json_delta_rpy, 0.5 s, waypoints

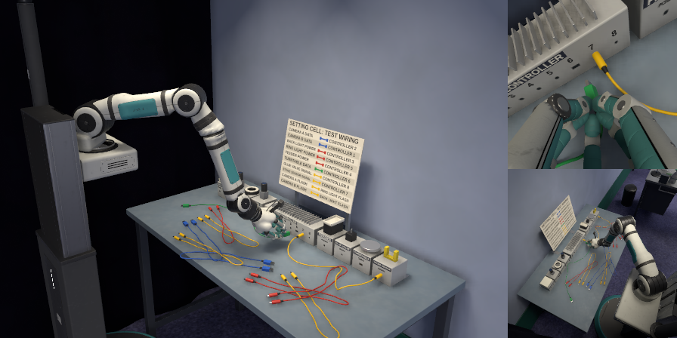R 607 -385 877, 74 -9 -67, -67 -11 -73, 8, tips 0 -12 147, 12 -4 148, 8 10 148, -7 9 148, -11 -4 147. Base. Camera -516 -1625 1748, 59 73 -34, 78 -63 0

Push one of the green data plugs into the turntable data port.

{"arm": {"position": {"x": 0.3, "y": 1.8, "z": 1.3}, "grip": 0.00, "thumb": {"thumb_x": 0.0, "thumb_y": 1.9, "thumb_z": -0.1}, "index": {"index_x": -2.1, "index_y": 0.6, "index_z": -0.2}, "middle": {"middle_x": -1.3, "middle_y": -1.4, "middle_z": -0.8}, "ring": {"ring_x": 3.0, "ring_y": -3.0, "ring_z": -3.1}, "little": {"little_x": 1.4, "little_y": 0.6, "little_z": -0.6}}, "base": {"forward": 0.0, "left": -0.1, "turn_left": 0.0}}
